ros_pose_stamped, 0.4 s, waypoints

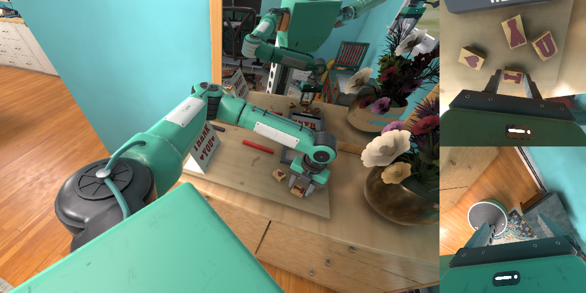R 374 -439 347, 0 0 -100, 1 -100 0, 110. L 573 165 45, -1 -1 -100, 22 -98 0, 50. Base. Head 50 44. Camera 119 75 614, 45 55 -70, 77 -64 0
right_pose: {position: {x: 0.3743, y: -0.4389, z: 0.3469}, orientation: {x: -1.000, y: -0.003, z: 0.001, w: 0.002}}
right_gripper: {position: 0.1100}
left_pose: {position: {x: 0.5731, y: 0.1648, z: 0.0446}, orientation: {x: 0.994, y: 0.111, z: -0.007, w: 0.002}}
left_gripper: {position: 0.0504}
base: {forward: 0.0000, left: 0.0000, turn_left: 0.000}
head: {pan: 0.877, tilt: 0.763}

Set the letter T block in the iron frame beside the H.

right_pose: {position: {x: 0.3741, y: -0.4390, z: 0.3469}, orientation: {x: -1.000, y: -0.002, z: 0.001, w: 0.002}}
left_pose: {position: {x: 0.5728, y: 0.1646, z: 0.0508}, orientation: {x: 0.994, y: 0.112, z: -0.007, w: 0.002}}
left_gripper: {position: 0.0329}
base: {forward: -0.0002, left: -0.0001, turn_left: 0.000}
